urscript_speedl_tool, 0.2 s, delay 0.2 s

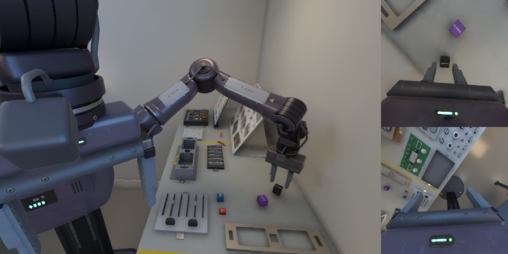R -107 181 150, 0 100 0, -83 0 -56, 110. L 311 475 535, 0 100 0, -74 0 67, 40. Base. Camera 536, -1 43 90, 100 2 0

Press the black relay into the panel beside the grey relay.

speedl(in_tool([0.000, 0.000, 0.000, 0.00, 0.00, 0.00]), a=5) # right
rq_move(0) # right
speedl(in_tool([-0.001, 0.001, 0.051, 0.00, 0.00, 0.00]), a=5) # left
rq_move(163) # left
set_base([0.000, 0.000, 0.00])
